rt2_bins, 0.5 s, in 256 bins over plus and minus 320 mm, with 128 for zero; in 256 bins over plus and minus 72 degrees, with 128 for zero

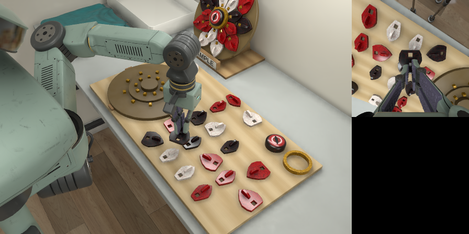R 562 -23 96, 0 -1 -100, -33 95 -1, 6. Base. Camera 95 -487 787, 49 51 -71, 71 -70 -2

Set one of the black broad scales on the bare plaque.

0 147 181 128 128 128 163 247 128 128 128
